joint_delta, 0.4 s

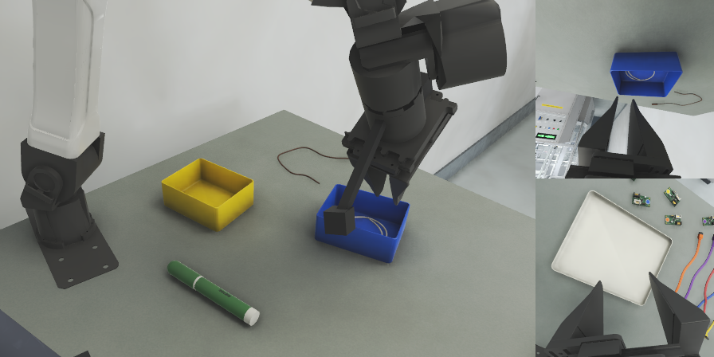R joints -16 -27 137 46 78 118, 333 -301 108, 44 10 -89, 69 -67 27, 75. L joints 44 15 99 47 118 53, 377 64 81, 54 14 -83, -25 97 0, 22. Camera 3 -224 394, 48 68 -55, 83 -56 2

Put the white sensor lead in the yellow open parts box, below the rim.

L491519549428491485500
